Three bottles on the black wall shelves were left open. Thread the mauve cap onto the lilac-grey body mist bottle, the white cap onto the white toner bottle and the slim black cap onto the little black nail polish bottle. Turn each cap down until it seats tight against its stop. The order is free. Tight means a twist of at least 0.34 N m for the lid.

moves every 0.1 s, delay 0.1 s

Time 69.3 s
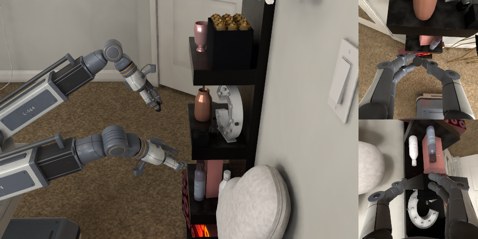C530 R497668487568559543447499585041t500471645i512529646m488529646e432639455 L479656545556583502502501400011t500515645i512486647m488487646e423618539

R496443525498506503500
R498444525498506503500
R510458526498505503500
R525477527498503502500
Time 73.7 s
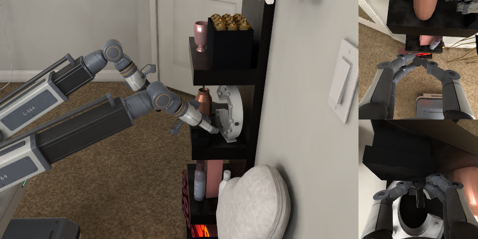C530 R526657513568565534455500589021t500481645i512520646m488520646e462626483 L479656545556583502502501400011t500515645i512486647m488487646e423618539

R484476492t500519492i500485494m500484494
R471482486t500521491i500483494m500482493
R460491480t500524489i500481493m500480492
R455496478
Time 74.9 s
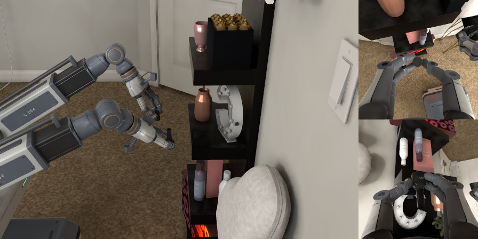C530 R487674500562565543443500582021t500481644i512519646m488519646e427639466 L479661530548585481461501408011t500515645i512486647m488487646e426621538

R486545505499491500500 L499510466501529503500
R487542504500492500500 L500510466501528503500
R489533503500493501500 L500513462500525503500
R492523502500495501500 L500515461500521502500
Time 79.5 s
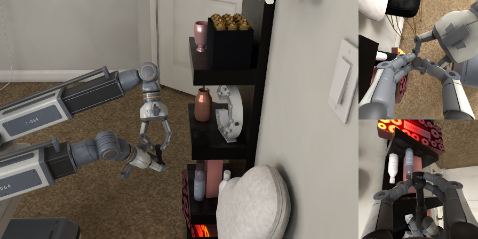C530 R482692502556566550434500575020t500481645i512518646m488519646e424655464 L482674504508587451400504491011t500515645i512486646m488487646e455629531

L503501502499514502500
L502502501499509501500
L501503500
L500504500
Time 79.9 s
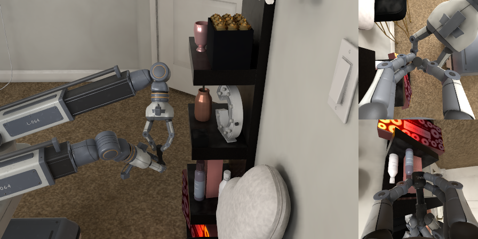C530 R482692502556566550434500575020t500481645i512518646m488519646e424655464 L483675504497586449400502509011t500515645i512486646m488487646e461630533

L499504499500500500500
L499504499
L500504499
L500504500
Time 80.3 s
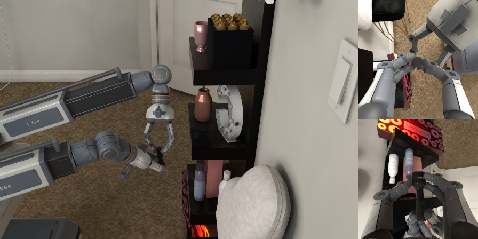C530 R482692502556566550434500575020t500481645i512518646m488519646e424655464 L483677504497586449400502509011t500515645i512487646m488487646e461632533

L500504500
L499504500
L499504499
hold
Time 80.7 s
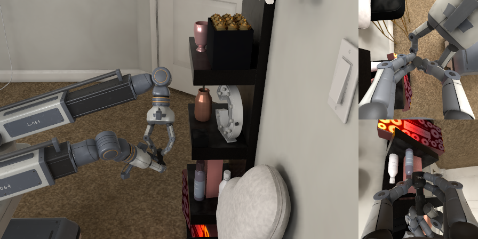C530 R482692502556566550434500575020t500481645i512518646m488519646e424655464 L483679504497586449400502509011t500515645i512487646m488487646e460633533

hold
L500500500
hold
hold
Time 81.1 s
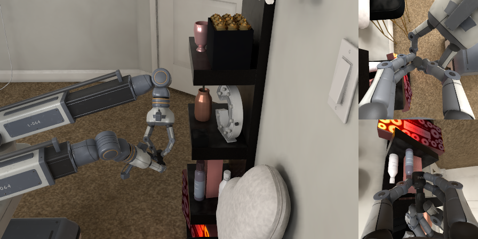C530 R482692502556566550434500575020t500481645i512518646m488519646e424655464 L483680504497586449400502509011t500515645i512487646m488487646e461634532

Lt500494498i500506498m500503499
Lt500498500i500502500m500501500
Lt500501500i500499500m500499500
Lt500502500i500498500m500498500
Lt500503500i500496500m500496500
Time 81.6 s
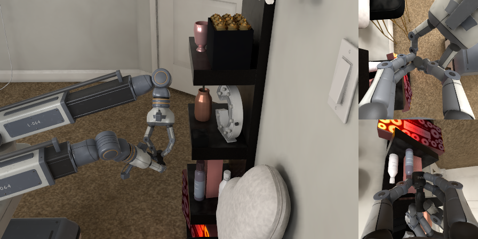C530 R482692502556566550434500575020t500481645i512518646m488519646e424655464 L483680504497586449400502509014t500517646i512485647m488486646e461634533

Lt500504500i500495500m500495500
Lt500505500i500495500m500495501
L499498500t500503500i500496500m500496501
hold
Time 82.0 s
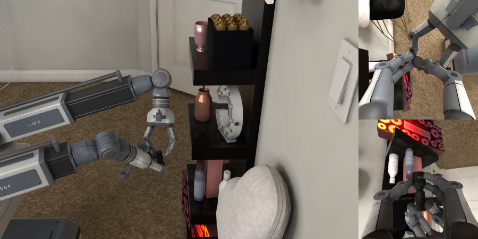C530 R482692502556566550434500575020t500481645i512518646m488519646e424655464 L483680504497586449400502509024t500522646i512480647m488481647e461634532

Lm500498500
hold
L499498499502496500500
L499498499505490500500
L498497498509481500500
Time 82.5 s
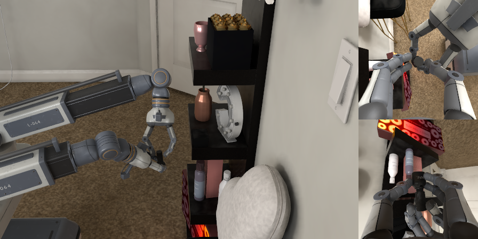C530 R482692502556566550434500575020t500481645i512518646m488519646e424655464 L483680504500588452400502503025t500522646i512479647m488479646e459633531

L497497498511472502500
L497497497511465503500
L498498497510462504500
L499497497509460505500
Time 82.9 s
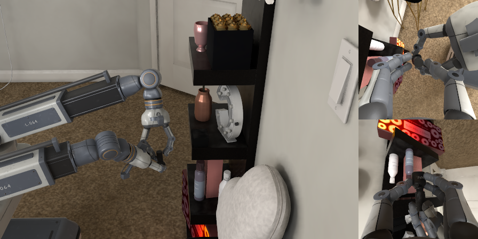C530 R482692502556566550434500575020t500481645i512518646m488519646e424655464 L483679504515594471411500454025t500522646i512479647m488479646e450630522

L500497497508457507500
L500498497506455508500
L500498497505454509500
L501498498503453509500
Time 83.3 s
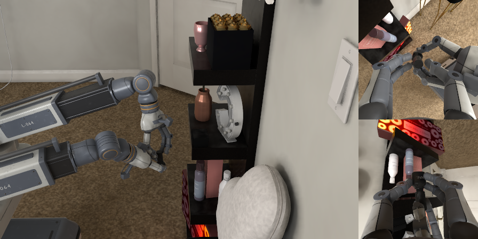C530 R482692502556566550434500575020t500481645i512518646m488519646e424655464 L483679503517598487447498415025t500522646i512479647m488479646e449628513

L501498499502451509500
L501498500500450509500
L501498500499449508500
L501498500498448507500
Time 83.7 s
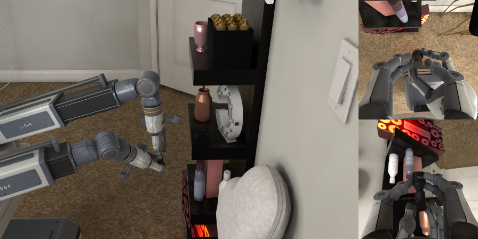C530 R482692502556566550434500575020t500481645i512518646m488519646e424655464 L484679503510599497513495401025t500522646i512479647m488479646e454627507

L501499500497447507500
L500499501497445506500
L500499502497446505500
L499498501498455503500
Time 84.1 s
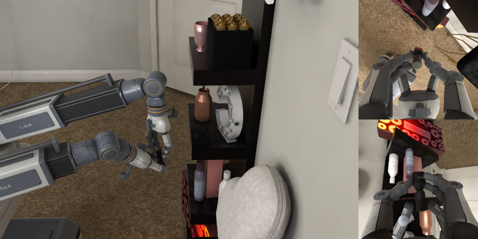C530 R482692502556566550434500575020t500481645i512518646m488519646e424655464 L484679503503600497577496436025t500522646i512479647m488479646e458626507

L499498501498466501500t500495500i500504500m500504500
L499498500499481500500t500494500i500505500m500505500
Li500505500
L500499500500499500500t500494500i500505500m500505500
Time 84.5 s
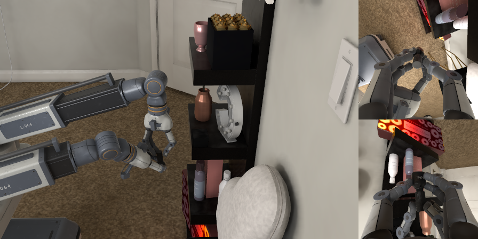C530 R482692502556566550434500575020t500481645i512518646m488519646e424655464 L484678503503600497593496463017t500517646i512483647m488483647e458626508

Lt500494500i500505500m500505500
Lt500494500i500505500m500501500
Lt500500499i500505500
Lt500501499i500505500m500500499
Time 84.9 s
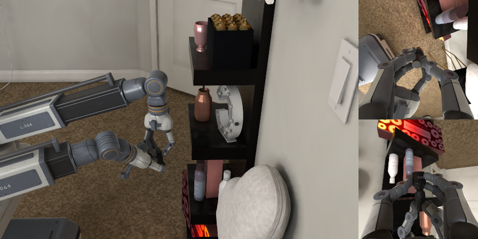C530 R482692502556566550434500575020t500481645i512518646m488519646e424655464 L484678504503600497593496463011t500514646i512488647m488483647e458626508

Lt500493497i500503498m500505498
Lt500483493i500509496m500512496
Lt500478490i500511494m500515494
Lt500481491i500511495m500516494
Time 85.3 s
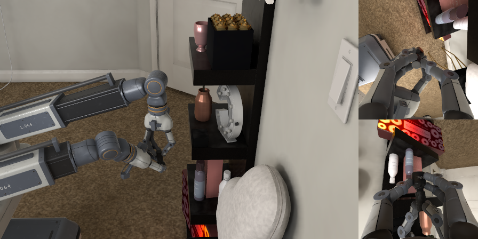C530 R482692502556566550434500575020t500481645i512518646m488519646e424655464 L484679504503600497593496463007t500511645i512491646m488483647e458626508

Li500511495m500517493
Lt500482491m500518493
Lt500481491
Li500511495m500519493
hold
Lt500480490i500512495m500520492
L499498500500506500500
L499499499500517500500t500479489m500521491
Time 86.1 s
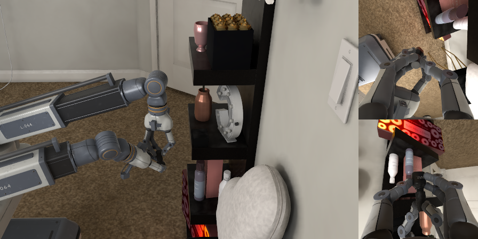C530 R482692502556566550434500575020t500481645i512518646m488519646e424655464 L484679503503600496592496461006t500511645i512492645m488483647e458626508

L499499498501533499500i500512494
L499499498501547498500t500478489m500522491
L499498498502556498500
L499499498502559498500t500478488i500513494m500522490
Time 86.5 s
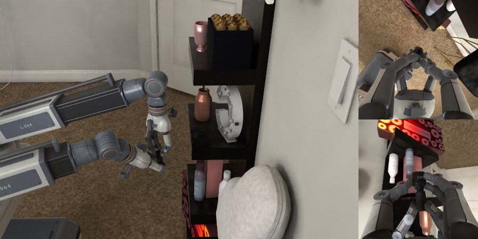C530 R482692502556566550434500575020t500481645i512518646m488519646e424655464 L484679503503600496556496417006t500511645i512492645m488484647e458626507

L498499497501560498500t500476487i500514494m500523490
L497499498501559498500
L497499498501559498500
L497499499501560498500
